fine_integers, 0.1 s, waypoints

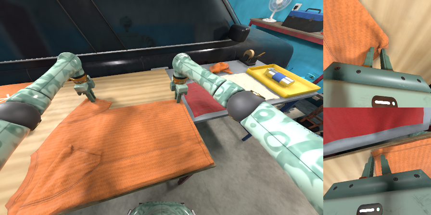R 642 -91 814, -4 -1 -100, -97 -25 5, 20. L 648 398 814, -3 -1 -100, 97 25 -4, 19. Base. Head 0 49. Camera 197 0 1249, 66 0 -75, 0 -100 0
64200,-9063,81377,24518,-19053,-420,1966,64783,39781,81383,-19130,-24679,469,1904,0,0,0,0,8501

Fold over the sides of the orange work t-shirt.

64048,-9125,81204,24431,-19048,-535,1750,64628,39706,81154,-19121,-24692,472,1672,21,-2,-1,0,8478
